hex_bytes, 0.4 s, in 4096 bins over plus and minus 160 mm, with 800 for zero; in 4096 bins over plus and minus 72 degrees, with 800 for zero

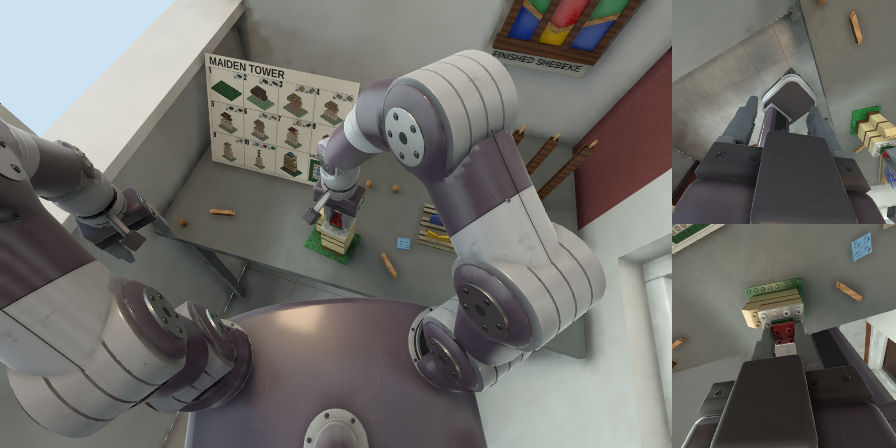R 6 637 357, -1 100 1, 90 1 -44, 31. L -363 556 256, 0 100 0, 79 0 62, 71. Base. Camera 784, 0 88 47, 100 0 0

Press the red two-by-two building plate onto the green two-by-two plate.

7F8808876800800800C6D7FC7FD7FE8008008003E6800800800
